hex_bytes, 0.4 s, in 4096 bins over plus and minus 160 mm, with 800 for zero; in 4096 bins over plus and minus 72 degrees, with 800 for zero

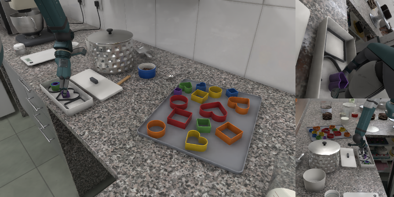R -365 468 768, -21 97 -9, 22 -4 -97, 15, tips 15 25 124, 15 67 126, 6 44 69. Base. Camera 498, -2 56 83, 100 3 0

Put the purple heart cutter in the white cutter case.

800800800800800800C8B7FE7CE802800855804801800815800800800
